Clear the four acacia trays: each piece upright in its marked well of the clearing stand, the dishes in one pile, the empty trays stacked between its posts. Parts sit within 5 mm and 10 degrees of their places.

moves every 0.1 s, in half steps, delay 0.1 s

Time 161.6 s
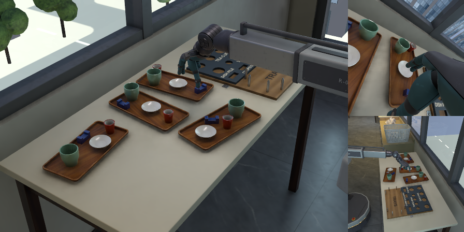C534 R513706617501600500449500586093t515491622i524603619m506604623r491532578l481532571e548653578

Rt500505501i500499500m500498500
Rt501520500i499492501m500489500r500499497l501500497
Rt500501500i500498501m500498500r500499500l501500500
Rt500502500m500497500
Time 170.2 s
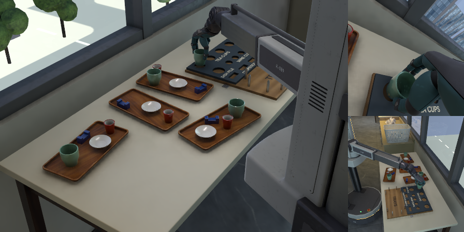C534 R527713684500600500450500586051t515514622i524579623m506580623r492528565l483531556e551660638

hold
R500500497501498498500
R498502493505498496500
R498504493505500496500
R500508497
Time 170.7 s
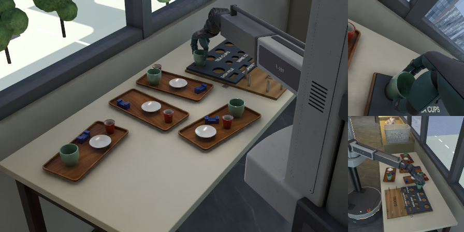C534 R527714683502600502449499586051t515514622i524579623m506580623r492528565l483531556e550660637

R500510500501500498500
R500510500
R500510500
R500510500
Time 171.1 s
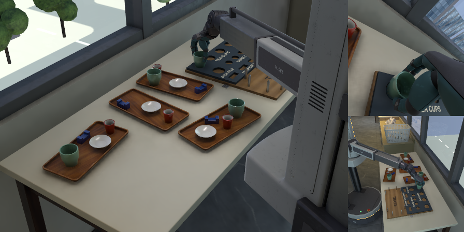C534 R527716683503600503449499586051t515514622i524579623m506580623r492528565l483531556e549662635

R500508500
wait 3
Rt501507499i500497500m500496499r500500499
R500498500t499500500i500501500m500501500r500500501l500500501
Rt500499500r499500500l499500500
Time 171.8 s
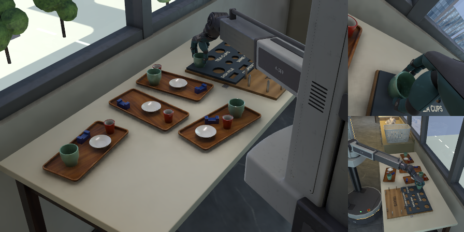C534 R527717683503600503449499586052t515513622i524580623m506581623r492528565l483531556e549663635

Rr500500499l500500499
Rt500499500i500501500m500501500r500500499l501500500
Rt500499500l501500500
R500498500t500495500i500505500m500505500r500500501l500500501
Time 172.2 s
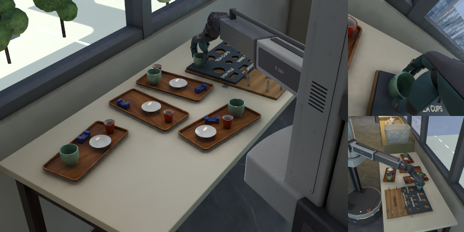C534 R527717683503600503449499586055t515512622i524581623m506582623r492528565l483531556e549663635

R500494500t500493500i500508500m500508500r500501505l500500506
R502484501t500495500r500501506l500499508
R499474502499500502500t500505500i500496500m500497500r499503511l499502513
R494466498m500495500
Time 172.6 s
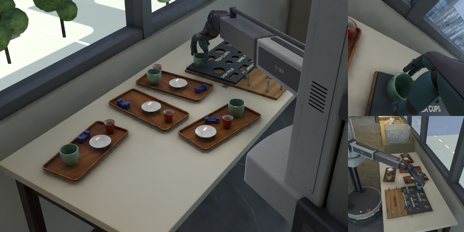C534 R527714683503600503449499586068t515506622i524589623m506589623r492529571l483530562e549662635

R485464496499500502500m500495500
R468470493499500502500t500503500m500496500
R447480488499500502500t500501500
R426488482499500502500t500501499
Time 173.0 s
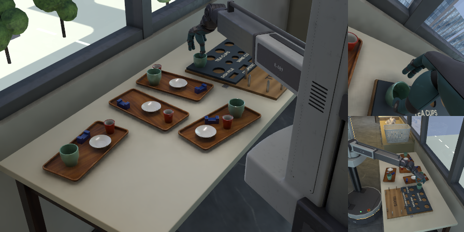C534 R522708681501600502449499586054t515513622i524582623m506582623r491532578l482532570e547656635

R410492477499500502500t500502499i499497500m500497499r500499499
R398496473t500501500i500499500m500500499
R393500473499500502500m500501500
R402504474t500499500i500501500
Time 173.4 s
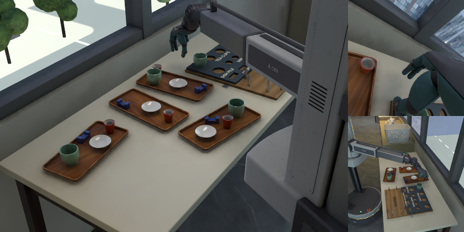C534 R499707675500600501449499586052t515514622i524581623m506581623r491531578l482532570e526654630

R417508478499500502500
R435512484
R451516488499500502500
R474520495
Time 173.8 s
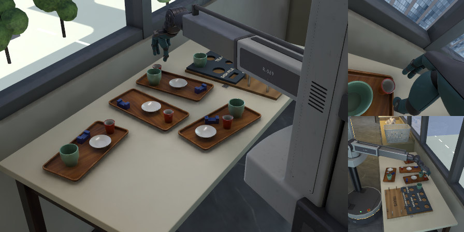C534 R484709672500600501449500586053t515514622i524581623m506582623r491531578l482532570e513656627

R490522497
R498516499
hold
hold
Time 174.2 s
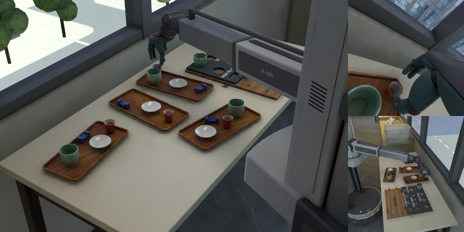C534 R482712671500600500449499586053t515514622i524581623m506582623r491531578l482532570e512659627

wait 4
R503498502
hold
R502500501
hold
R500502500
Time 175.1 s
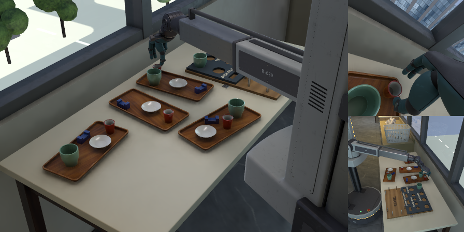C534 R483712671500600500449499586053t515514622i524581623m506582623r491531578l482532570e512659627

R498510499
R497520498t500501500i500498500m500498500
R495528496498500499500t500504500i500494500m500495500
R498530496t500508500m500495500
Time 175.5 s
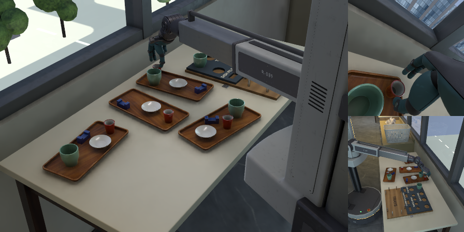C534 R482715671500600500449500586051t515514622i524580623m506581623r491531578l482532570e512661627

R500528497t500509500i500495500m500495500
R500524500i500495500m500495500
R500518500t500498500m500495500
R502512501t500499500
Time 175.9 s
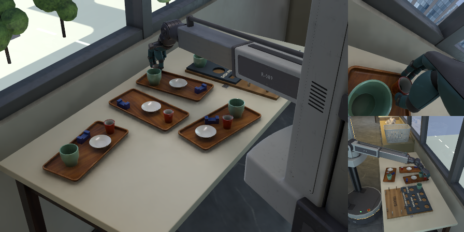C534 R481721670500600500449500586036t515523622i524573623m506574623r491531578l482532570e511666627

Ri500501500m500499500
Rt500506499i500498500m500498499r500500499l501500500
Rt500501500i500499500m500498500r500501500l501500501
Rt500503500i500496500m500495500r500501500
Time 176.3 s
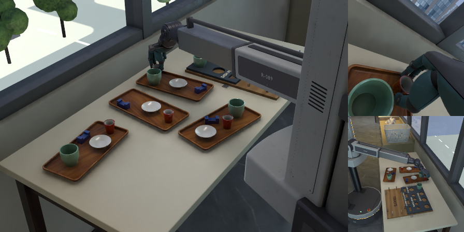C534 R482722670500600500449500586032t515524621i524571623m506571623r491531578l482532570e511667627

Rt500503500i500496500
Rt500504500i500495500m500498500r500499499
Rt500499500m500501500
Rt500505499i500498500m500497499l500500499
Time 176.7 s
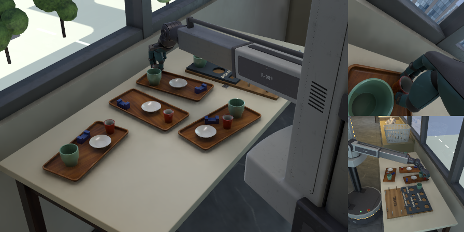C534 R482722670500600500449500586030t515524622i524568623m506569623r491532579l482532570e511667627

Rt501511497i499497499m500494498r500499496l501500497
Rt501509498i499498499m500496499l502499496
Rt501509498i499496499m500495499r500499496l502499496
Rr500499496l502499496
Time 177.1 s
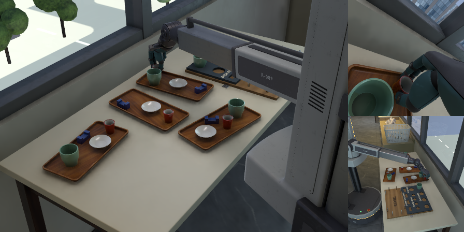C534 R482722670500600500449500586028t515525622i524568623m506568623r491530575l483531566e511667627

Rt500509498m500495498r500499496l501499496
Rt500510498r500499496l501499496
Rr500499496l501500497
R500498500i500495499m500495498r500499496l501500497
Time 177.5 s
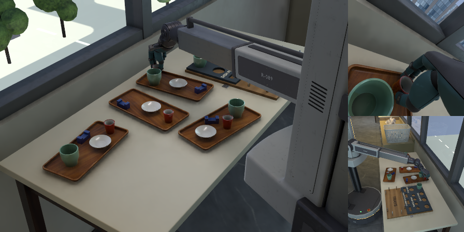C534 R482722670500600500449500586028t515525622i524568623m506568623r492529571l484530561e511667627

R502486501t501510497m500494498r500499496l500500498
R503470502t501511497r500499496l500500498
R514454505r500500496l500501499
R527446510500502500500
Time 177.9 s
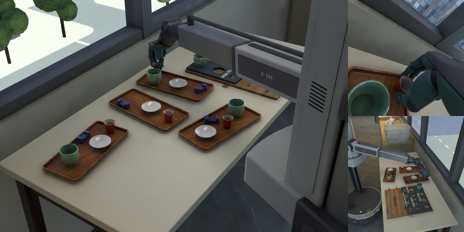C534 R482718670500600500449500586028t515525622i524567623m507568623r492528567l483530558e511665627

R548450516500504500500
R568454526500506500500r500500497l500500499
R591462535500508500500
R607470540500508500500
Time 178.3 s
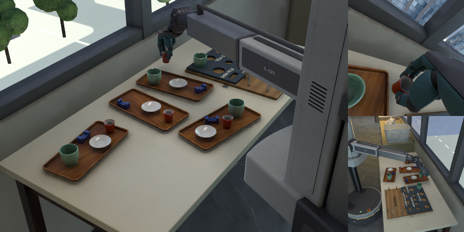C534 R497707676500600500453500588028t515525622i524567623m507568623r492528565l483531556e523654630

R616478542500510500500
R618484543500512500500t501512497i499495499r500501498
R618490543500512500500
R619494544500512500500t501513496i499494499m499493498
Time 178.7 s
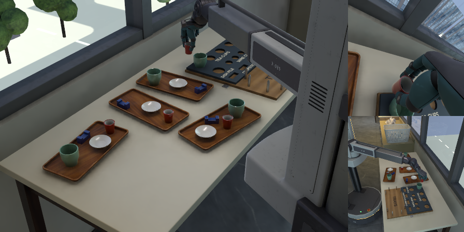C534 R521703685499600500460500592028t515525622i524567623m507568623r492529564l483531556e544651637

R619498544500512500500
R618502543501510498500
R614508541500510497500
R610514540500510497500
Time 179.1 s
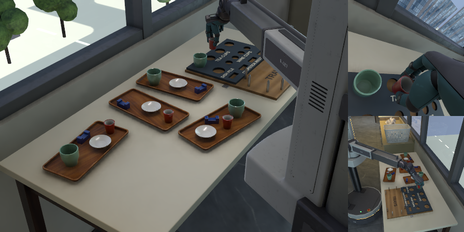C534 R544703693499600500467500594027t515525621i524567623m506568623r492529564l483531556e559651642

R594520535500508500500
R576528529500506500500
R554538521501506498500
R536542515
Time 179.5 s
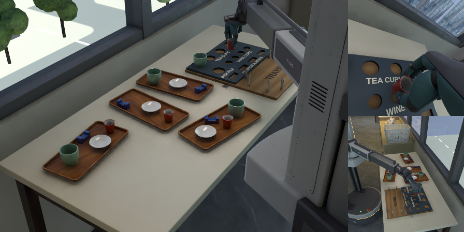C534 R563708700499600499472500596027t515525621i524567623m506568623r492529564l483531556e575654649

R518538506
R506530502500500500500
R500516500
hold
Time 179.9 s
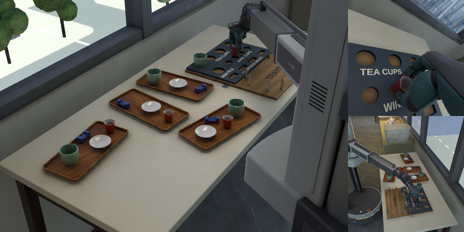C534 R566716701500600500473500596027t515525621i524567623m506568623r492529564l483531556e579662650

hold
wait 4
R497500500
hold
hold
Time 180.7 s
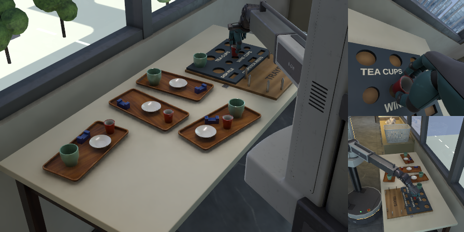C534 R566716701500600500473500596027t515525621i524567623m506568623r492529564l483531556e579662650

hold
R500502500498500499500
R501504498498500496500
R501506498498500496500
R501508498
R500510500
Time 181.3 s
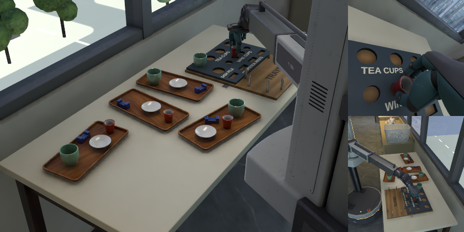C534 R566717700502600499473502596027t515525621i524567623m506568623r492529564l483531556e578663651

R500510500
R500510500
R500508500
R499508502
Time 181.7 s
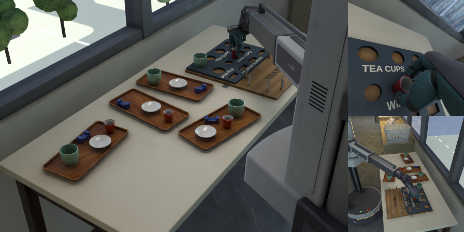C534 R566719700502600499473502596027t515525621i524567623m506568623r492529564l483531556e578665651

R499508502
R500508500
hold
hold
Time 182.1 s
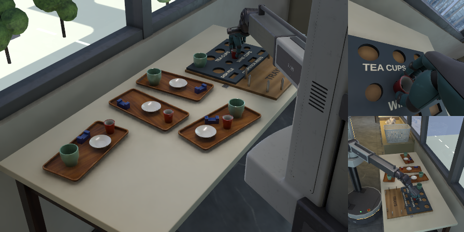C534 R566721700502600499473502596027t515525621i524567623m506568623r492529564l483531556e578666651

hold
R499498502t500506498i499497499m500497499
Rt500501500i500501500m500501500r500501500
R500498500t500499500r500500499
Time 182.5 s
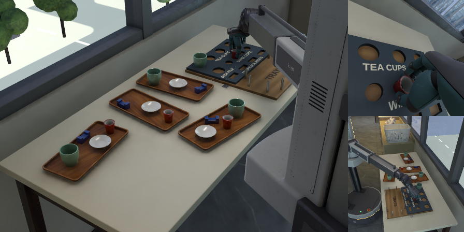C534 R566721700502600499473502596028t515525621i524567623m506568623r492529564l483531556e578666651

Rr500499500
Rt500499500i500501500m500501500r500499500
Rt500499500
R499498502t500495500i500505500m500505500l500500501
R499494502t500493500i500509500m500508500r500500504l500500505
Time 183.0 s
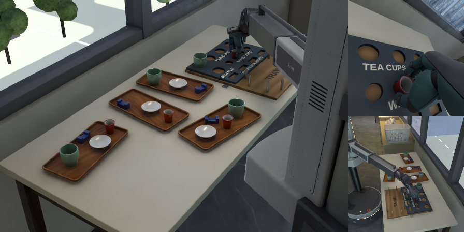C534 R566721700502600499473502596032t515523622i524569623m506570623r493528564l483531556e578666651

R500484500r499501509l500499507
R500472497t500501500i500501500m500501500r499501507l500501507
R493464492t500499500i500502500m500502500r499501504l500501505
R484462485499500502500t500496500i500504500m500504500r500501503
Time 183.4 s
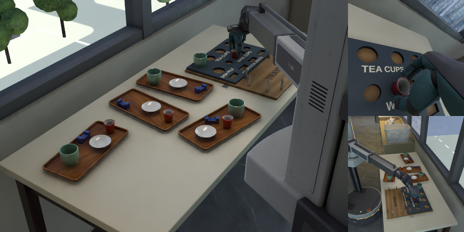C534 R566716700502600499473502596044t515518622i524576623m506577623r492529572l482531563e578661650

R470468470r500501503l500501502
R456476452r500501503l500501502
R439482434500498500500r500501503l500501506
R424486421l500501505
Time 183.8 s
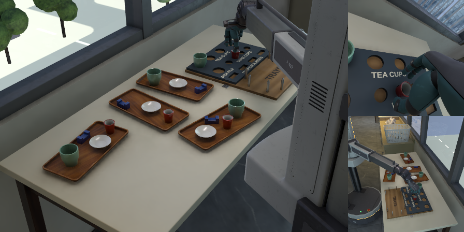C534 R560710694501600498473502596052t515514622i524581623m506581623r492530575l482532566e573657644

R416490412500498500500
R414492408499496502500
R411492406499496502500
R411494406
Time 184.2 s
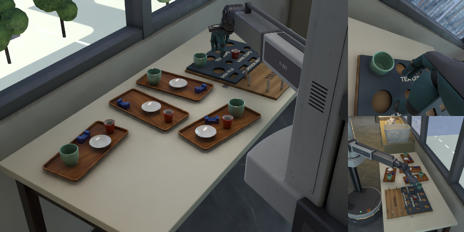C534 R543708676501600499471501596053t515513622i524581623m506581623r492531578l482532570e560655626

R411496406499498502500
R412498407499496502500
R412498407
R411500409500496500500
